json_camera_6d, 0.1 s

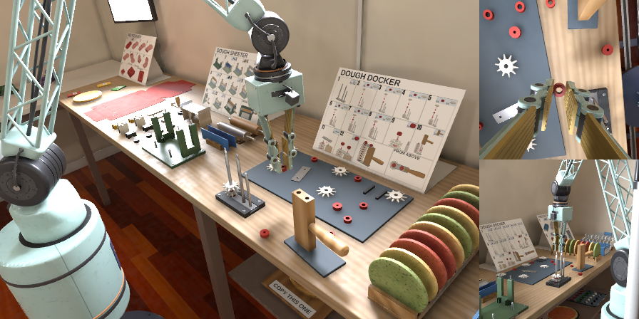R 115 6 989, 15 86 49, -92 30 -25, 19. Camera 672, -13 -86 -50
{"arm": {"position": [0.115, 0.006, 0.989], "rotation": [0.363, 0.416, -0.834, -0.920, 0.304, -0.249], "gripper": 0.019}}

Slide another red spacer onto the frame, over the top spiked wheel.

{"arm": {"position": [0.070, -0.029, 0.992], "rotation": [0.365, 0.428, -0.827, -0.922, 0.288, -0.258], "gripper": 0.009}}
